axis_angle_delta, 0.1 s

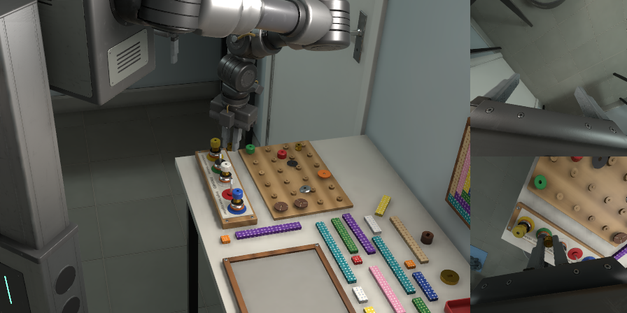R 420 -195 100, 0 5 -100, -1 -100 -5, 17. L 633 172 171, 0 0 -100, 0 100 0, 110. Camera -801 -832 1010, 73 37 -57, 48 -88 3

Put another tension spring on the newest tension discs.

right position: -1.4 1.7 -0.3; rotation: -0.06 1.00 0.02 0.2; gripper: 0.0
left position: 0.0 0.0 0.0
